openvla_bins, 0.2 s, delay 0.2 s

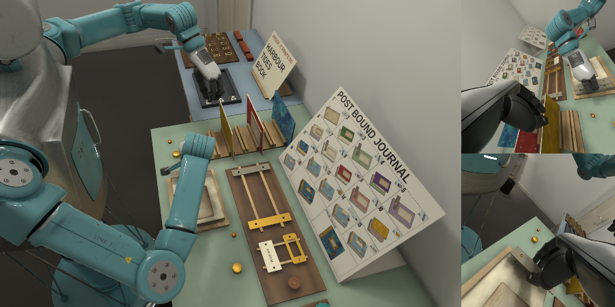R -120 50 924, 0 68 74, -30 -70 64, 20, tips 15 30 125, 21 65 125, 4 64 125. L -65 -169 922, 0 67 74, -75 -49 44, 6, tips 15 -36 125, 21 -57 125, 4 -57 125. Base. Camera 781, 1 -67 -74

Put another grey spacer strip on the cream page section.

128 130 129 130 127 129 13 128 128 128 128 128 128 128 128 128 128 128 128 128 128 128 16 128 128 128 128 128 128 128 128 128 128 128 128
